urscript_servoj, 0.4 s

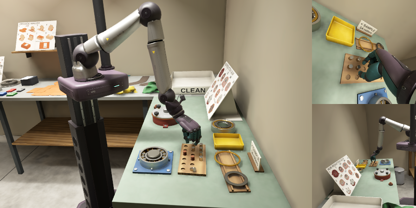R joints -42 62 -9 106 11 -24 10, 480 264 908, -1 0 -100, 95 32 0, 13, tips 15 27 124, 15 67 125, 6 43 74, -10 40 66, -22 39 60. Torso joints 878. Base. Camera 1113 -409 1461, -74 56 -37, 62 78 -6
servoj([-0.7297, 1.0873, -0.1616, 1.8569, 0.1873, -0.4107, 0.1784])
rq_move(220)
set_thumb([0.015, 0.027, 0.124])
set_index([0.015, 0.067, 0.125])
set_middle([0.006, 0.043, 0.074])
set_ring([-0.010, 0.040, 0.066])
set_little([-0.022, 0.039, 0.060])
set_torso([0.878])
set_base([0.000, 0.000, 0.0000])

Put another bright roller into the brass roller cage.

servoj([-0.7412, 1.1276, -0.1657, 1.8195, 0.2042, -0.4176, 0.1776])
set_thumb([0.015, 0.027, 0.125])
set_little([-0.021, 0.039, 0.060])
